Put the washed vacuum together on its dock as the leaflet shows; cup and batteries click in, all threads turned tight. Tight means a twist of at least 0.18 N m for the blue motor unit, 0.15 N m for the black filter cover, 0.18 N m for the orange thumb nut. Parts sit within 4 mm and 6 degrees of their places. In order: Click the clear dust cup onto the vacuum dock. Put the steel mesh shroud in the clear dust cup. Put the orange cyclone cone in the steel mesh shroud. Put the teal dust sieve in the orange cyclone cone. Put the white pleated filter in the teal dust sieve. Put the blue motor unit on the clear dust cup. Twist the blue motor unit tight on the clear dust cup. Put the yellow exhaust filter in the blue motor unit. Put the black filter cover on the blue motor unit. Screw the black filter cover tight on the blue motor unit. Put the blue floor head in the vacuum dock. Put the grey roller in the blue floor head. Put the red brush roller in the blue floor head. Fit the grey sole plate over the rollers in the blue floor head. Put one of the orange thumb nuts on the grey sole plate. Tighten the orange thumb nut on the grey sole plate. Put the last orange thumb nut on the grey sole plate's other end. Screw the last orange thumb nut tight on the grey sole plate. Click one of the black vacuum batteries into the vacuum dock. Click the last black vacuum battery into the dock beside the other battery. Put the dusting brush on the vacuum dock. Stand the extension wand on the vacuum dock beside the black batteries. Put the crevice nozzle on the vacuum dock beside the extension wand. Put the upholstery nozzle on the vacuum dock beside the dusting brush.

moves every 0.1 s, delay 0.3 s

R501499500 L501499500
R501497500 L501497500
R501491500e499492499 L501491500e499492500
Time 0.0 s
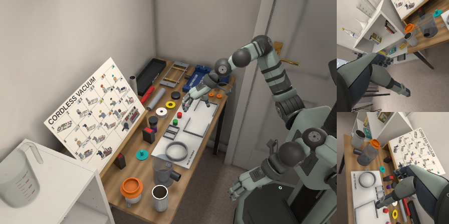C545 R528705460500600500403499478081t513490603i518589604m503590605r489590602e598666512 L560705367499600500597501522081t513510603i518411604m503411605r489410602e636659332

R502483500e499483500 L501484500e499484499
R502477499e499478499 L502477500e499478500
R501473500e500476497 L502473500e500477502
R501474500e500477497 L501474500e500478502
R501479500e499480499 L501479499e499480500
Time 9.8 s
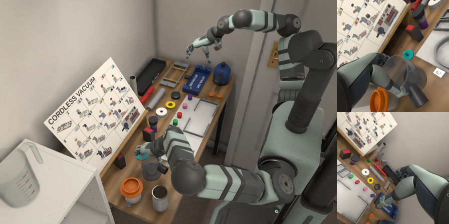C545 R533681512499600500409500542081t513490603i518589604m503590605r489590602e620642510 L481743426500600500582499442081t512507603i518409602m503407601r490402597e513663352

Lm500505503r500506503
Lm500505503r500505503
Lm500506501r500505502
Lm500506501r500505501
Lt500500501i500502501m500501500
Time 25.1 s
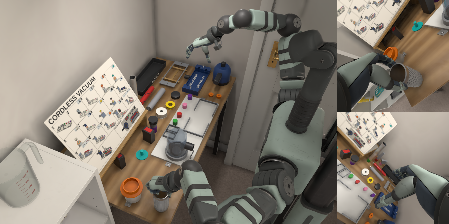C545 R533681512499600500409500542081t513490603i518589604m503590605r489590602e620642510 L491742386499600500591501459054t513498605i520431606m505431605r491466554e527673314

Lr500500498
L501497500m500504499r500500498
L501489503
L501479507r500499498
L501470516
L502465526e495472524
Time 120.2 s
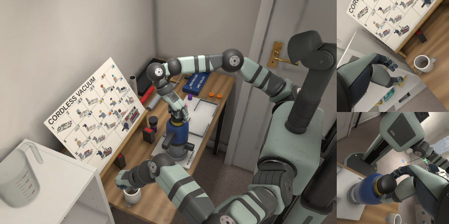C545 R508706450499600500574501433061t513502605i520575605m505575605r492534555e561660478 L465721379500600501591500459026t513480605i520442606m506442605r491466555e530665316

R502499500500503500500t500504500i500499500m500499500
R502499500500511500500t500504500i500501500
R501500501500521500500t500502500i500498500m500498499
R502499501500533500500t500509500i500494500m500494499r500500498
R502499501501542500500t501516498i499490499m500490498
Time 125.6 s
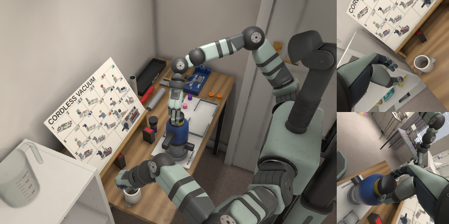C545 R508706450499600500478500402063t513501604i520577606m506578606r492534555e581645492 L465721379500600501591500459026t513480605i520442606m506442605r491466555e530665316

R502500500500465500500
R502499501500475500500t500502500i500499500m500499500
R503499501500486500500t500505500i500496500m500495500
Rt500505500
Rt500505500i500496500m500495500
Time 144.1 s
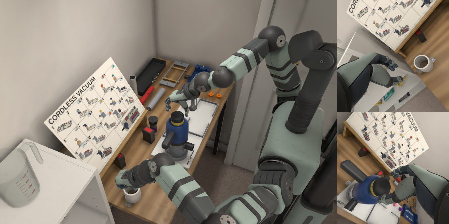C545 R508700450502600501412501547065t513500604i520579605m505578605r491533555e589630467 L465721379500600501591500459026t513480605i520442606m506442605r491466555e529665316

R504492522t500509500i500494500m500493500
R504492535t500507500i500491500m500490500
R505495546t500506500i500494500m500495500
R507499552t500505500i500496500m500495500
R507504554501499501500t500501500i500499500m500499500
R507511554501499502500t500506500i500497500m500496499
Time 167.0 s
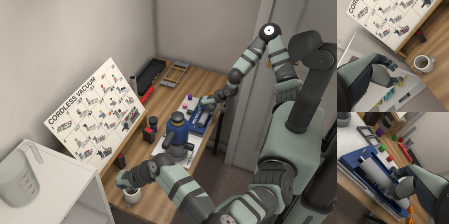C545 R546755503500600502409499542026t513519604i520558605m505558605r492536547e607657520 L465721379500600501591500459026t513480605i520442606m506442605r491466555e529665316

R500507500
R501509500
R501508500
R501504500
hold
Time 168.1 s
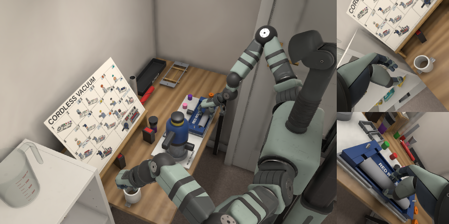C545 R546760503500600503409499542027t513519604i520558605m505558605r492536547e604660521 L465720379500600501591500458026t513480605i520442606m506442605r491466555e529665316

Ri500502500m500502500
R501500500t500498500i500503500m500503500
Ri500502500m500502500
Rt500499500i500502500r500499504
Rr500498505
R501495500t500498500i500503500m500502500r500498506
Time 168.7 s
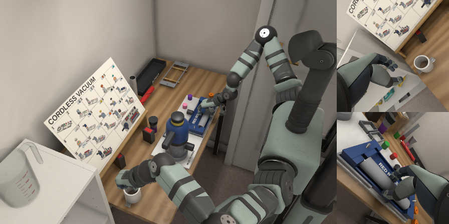C545 R546761503500600502409499542033t513516605i520561605m505562605r492536547e604660521 L465720379500600501591500458026t513480605i520442606m506442605r491466555e529665316

R501487500r500499505
R501481499t500499500m500502500
R501479499r500500502
R500484500
Rr500500501
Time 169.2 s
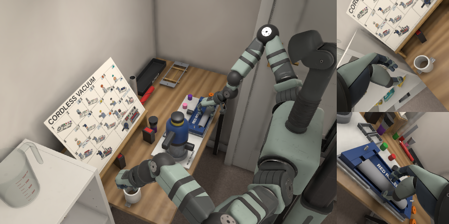C545 R546757503500600502409499542037t512514605i520564605m505564605r492534554e606659521 L465720379500600501591500458026t513480605i520442606m506442605r491466555e529665316

R501498500
hold
hold
R492495503t500498500i500502500m500502500
R482490507
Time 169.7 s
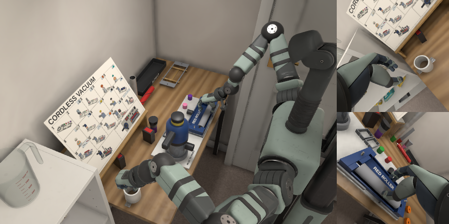C545 R546752503500600502409499542038t512514605i520565605m505564605r492534555e609654519 L465720379500600501591500458026t513480605i520442606m506442605r491466555e529665316

R471487511500500501500e491499497
R462486515501500503500
R456487519501500504500
R454490520501500504500
R452494522502500505500
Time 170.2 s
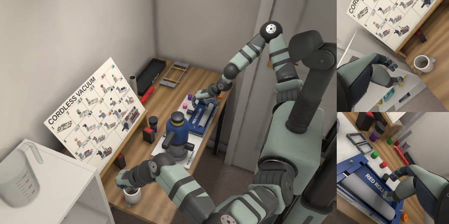C545 R539748506500600502409499542041t512512605i520566605m505566605r492534556e607653518 L465720379500600501591500459026t513480605i520442606m506442605r491466555e529665316

R452498523502500506500
R453503523502499506500
R454506524502499505500
R454508524502500506500
R454510523502500506500
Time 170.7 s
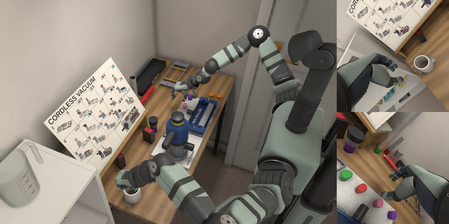C545 R510744519491599505410490542042t512512605i520566605m505566605r492534556e594656515 L465720379500600501591500459026t513480605i520442606m506442605r491466555e529665316

R454512523502500506500
R455512523502500505500
R458513522501500505500
R461514519501500504500
R470515515501500503500
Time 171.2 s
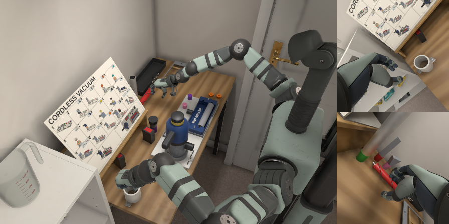C545 R483750532482598509411480541042t512512605i520566605m505566605r492534556e577670511 L465720379500600501591500459026t513480605i520442606m506442605r491466555e530665316

R480513510501500503500
R492508505
R499502501
hold
hold
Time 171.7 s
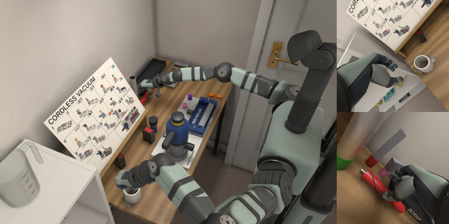C545 R466758540477597510412475540042t512512605i520566605m505566605r492534556e563692502 L465721379500600501591500459026t513480605i520442606m506442605r491466555e530665316

R503506500t500502500i500498500m500498500
R504513500501501500500t501504500
R504515500t501510499i499495500m500495499r500500498
R503513499t500501500i500499500m500499500r500501500
R502509499t500498500r500500501
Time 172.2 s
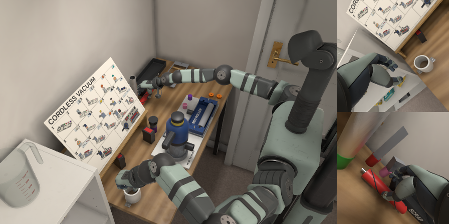C545 R466759540476597510412474540041t512512605i520566605m505566605r492534556e562695501 L465720379500600501591500459026t513480605i520442606m506442605r491466555e530665316

Rm500502500r500500501
Ri500501500
Rt500502500i500498500m500498500
Rt500505500i500495500m500495500
Ri500495500
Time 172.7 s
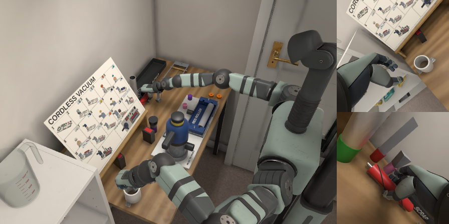C545 R466765540476597511412474540036t513515604i520564605m505564605r492534556e562700500 L465721379500600501591500458026t513480605i520442606m506442605r491466555e530665316

Rt500505500i500495500m500495500
Rt500504500i500494500m500495500
Rt500501500i500499500m500499500
Rt500508498i499497499m500498499r500500499
Rt501515496i499494498m500495498r500500497
Rt502519495i499491498m500492497
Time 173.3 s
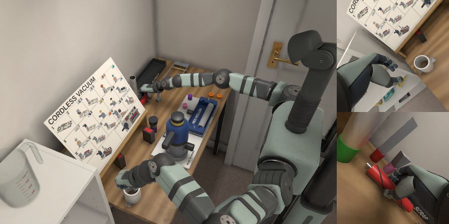C545 R466765540476596511412474540028t513518605i520558606m505559606r492534556e562700500 L465720379500600501591500459026t513480605i520442606m506442605r491466555e530665316

Ri499491498
Rt502518495i499489497m499490497r500500498
Rr500500498
Rr500500498
R503497500
R505488499r500500498
R508478497
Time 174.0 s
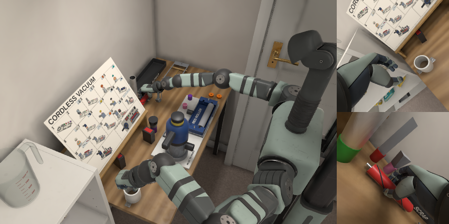C545 R466765540476597511412474540025t513520604i520558605m505558605r492534552e562700500 L465720379500600501591500458026t513480605i520442606m506442605r491466555e530665316

R517472493499500499500
R529470489499500498500m500492497r500501498e522455520
R538473485499500497500e529456521
R544480480498499496500
R547486479497499495500
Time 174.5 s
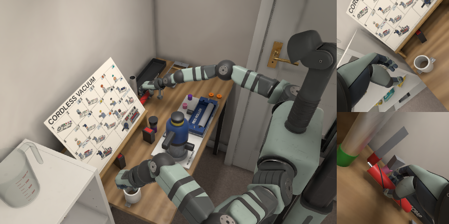C545 R470757538477597511412475541025t513520604i520558605m505558605r492534549e565688504 L465721379500600501591500458026t513480605i520442606m506442605r491466555e530665316

R547491479497500495500t501518495r500501499
R547493478497500495500
R548495478498500494500
R548497477498500494500
R547499475497500494500
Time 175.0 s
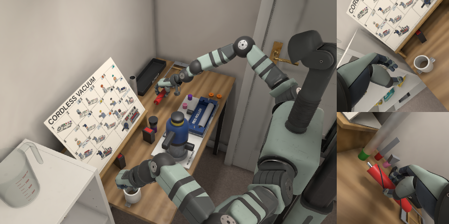C545 R493748529484598508411482541025t513520604i520558605m505558605r492535547e583666514 L465720379500600501591500458026t513480605i520442606m506442605r491466555e530665316

R545501474497500495500e522491505
R543503472498500495500e519493504
R540507472498500496500
R536510474498500496500
R525514482
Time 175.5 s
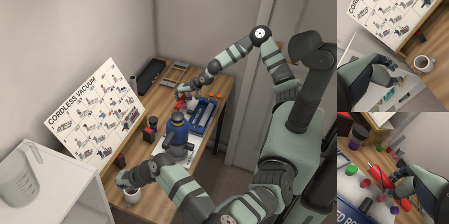C545 R518746515493600503409492542025t513520604i520558605m505558605r492536547e598657517 L465720379500600501591500458026t513480605i520442606m506442605r491466555e530665316

R514517490499500498500
R507513496
hold
hold
hold
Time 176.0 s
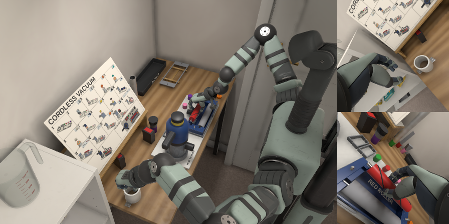C545 R534753504499600500409499542025t513520604i520558605m505558605r492536547e601656518 L465720379500600501591500459026t513480605i520442606m506442605r491466555e529665316

hold
R500499500
R499499500
hold
hold
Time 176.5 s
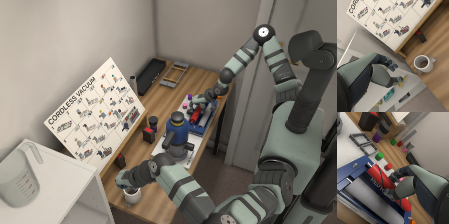C545 R535754504499600500409499542025t513520604i520558605m505558605r492536547e601657518 L465720379500600501591500458026t513480605i520442606m506442605r491466555e530665316

hold
R500501500504500499500
R499502500506500497500
R499501500504501498500
R500501500
R502503500
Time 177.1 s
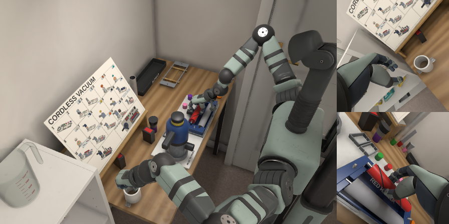C545 R534755504500600502409499542025t513520604i520558605m505558605r492536547e599656517 L465720379500600501591500459026t513480605i520442606m506442605r491466555e530665316

R502505500
R501507500
R501508500
R501508500
R501507500
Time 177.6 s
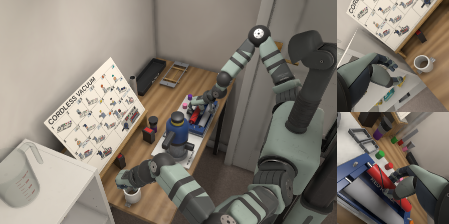C545 R534757504502600506410499543025t513520604i520558605m505558605r492536547e595656515 L465720379500600501591500458026t513480605i520442606m506442605r491466555e530665316

R501504500
R501501500
hold
hold
R501500500t501510498i499495499m500496498
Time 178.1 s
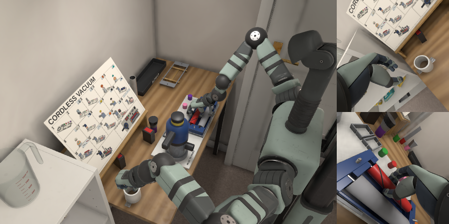C545 R534761504502600506409499543025t513520604i520558605m505558605r492536547e593659516 L465720379500600501591500459026t513480605i520442606m506442605r491466555e530665316

Rt501500500i500499500m500499500
Rt500499500i500501500m500501500
hold
Rt500500499i500501500m500502500
Ri500501500m500502500
Rt500499500i500502500m500503500
Ri500502500m500503500
R501495500t500497501i500503500m500506501
R501487500m500506501
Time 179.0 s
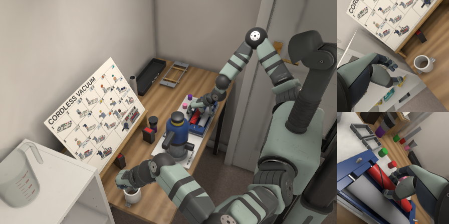C545 R534761504502600506409499543029t513518604i520560605m505559605r492536547e592659515 L465720379500600501591500458026t513480605i520442606m506442605r491466555e529665316

R501481500t500498500r500499502
R501480500m500500499r500499504
R501484500m500499500r500498505
Rr500499505
Rr500499505
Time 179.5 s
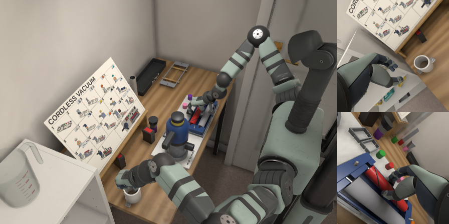C545 R534756504501600506410499543037t513515605i520563605m505565606r492536547e595656515 L465720379500600501591500458026t513480605i520442606m506442605r491466555e530665316

R501500501
hold
R500496502
R499490504
R496483508
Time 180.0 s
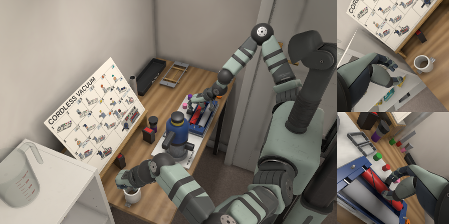C545 R534752504502600506409499542037t513514604i520563605m505564606r492534555e597653514 L465720379500600501591500459026t513480605i520442606m506442605r491466555e529665316

R493478513498499501500e517498505
R490476516497499501500e519500507
R489476518497499501500
R490479517498500501500
R492484514498500501500
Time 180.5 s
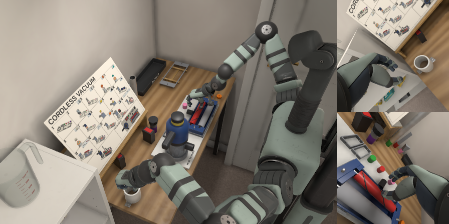C545 R532746507501600505409499542037t513514604i520563605m505564606r492534555e602652515 L465721379500600501591500458026t513480605i520442606m506442605r491466555e530665316

R495490509
R499495504
hold
hold
R501500499
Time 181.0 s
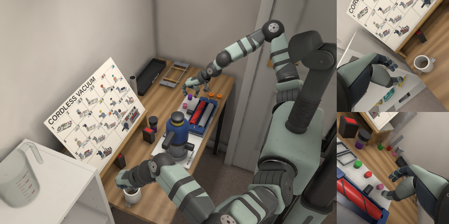C545 R527736515500600500409500541037t513514604i520563605m505564606r492534555e608651516 L465720379500600501591500459026t513480605i520442606m506442605r491466555e530665316

hold
hold
R501500499
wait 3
B500497504
B501490515
B504480530
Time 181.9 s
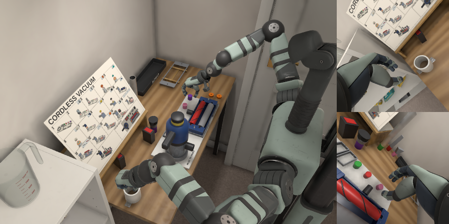C545 R527736515500600501409499541037t513514604i520563605m505564606r492534555e608651516 L465720379500600501591500458026t513480605i520442606m506442605r491466555e530665316

B506469545
B507461557
B508456565
B510454569
B510454569
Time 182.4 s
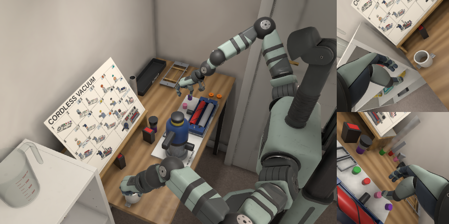C545 R517736515500600501405499531037t513514604i520563605m505564606r492534555e600651523 L471721373500600501595500468026t513480605i520442606m506442605r491466555e539665317

B509457565
B507463556
B506470545
B504479531
B502490515
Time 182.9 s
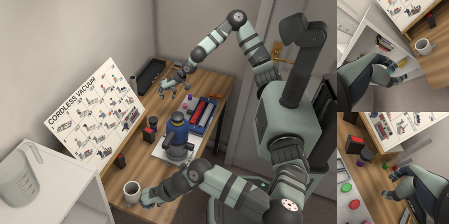C545 R497736511500600500400500507037t513514604i520563605m505564606r492534555e575651539 L487720362500600500600500493026t513480605i520442606m506442605r491466555e567665325

hold
hold
hold
hold
hold
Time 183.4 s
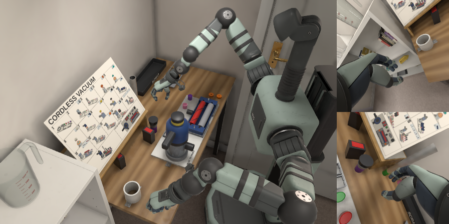C545 R490736509499600500400499499037t513514604i520563605m505564606r492534555e564651544 L492720360500600500600500501026t513480605i520442606m506442605r491466555e578665330

hold
R500501501499499499500
R498503503498498497500
R495506507496496495500
R492508511494493494500
